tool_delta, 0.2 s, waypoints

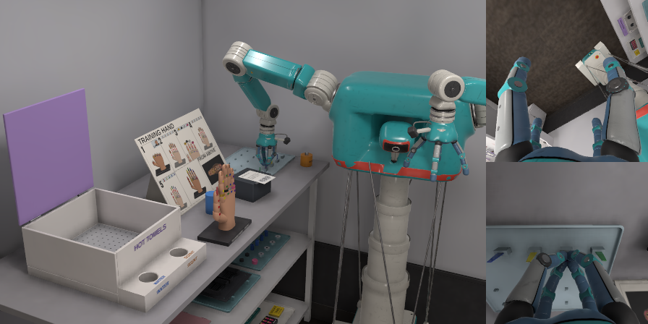R 93 879 2278, -2 100 -1, -95 -2 -31, 3, tips 0 -8 124, 8 0 124, 0 9 124, -8 0 124. L 495 573 1452, 0 100 0, -93 0 36, 126, tips 0 73 123, 73 0 123, 0 -73 123, -73 0 123. Base. Camera 921, 0 36 93, 100 0 0

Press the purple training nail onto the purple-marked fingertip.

R500500500500500500497t500503498i493500496m500495497r506500497 L500500500 B500500500
